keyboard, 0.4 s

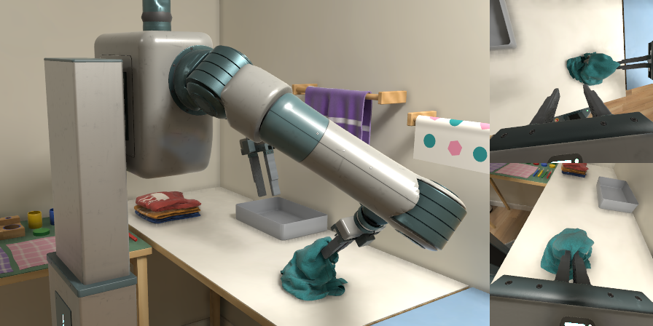R 225 518 1364, -40 69 60, 83 0 56, 8. L 71 399 1533, 21 96 -17, 52 -26 -81, 60. Base. Camera 631, 0 20 98, 100 -1 0

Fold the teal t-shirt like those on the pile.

R> d1 r9 s1 k1 l1 x1
